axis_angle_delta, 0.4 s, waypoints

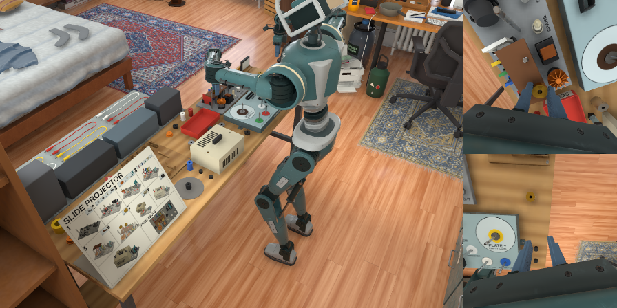R 390 -473 152, 1 0 -100, 26 -96 0, 31. L 526 -25 97, 0 0 -100, -81 59 1, 28. Base. Camera -457 1410 1201, 39 -63 -67, -85 -52 -1

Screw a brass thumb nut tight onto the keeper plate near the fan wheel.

right position: 0.0 0.0 0.0
left position: 0.1 -0.1 0.0; rotation: -0.01 0.00 -1.00 49.6; gripper: 2.5
base: 0.0 0.0 0.0
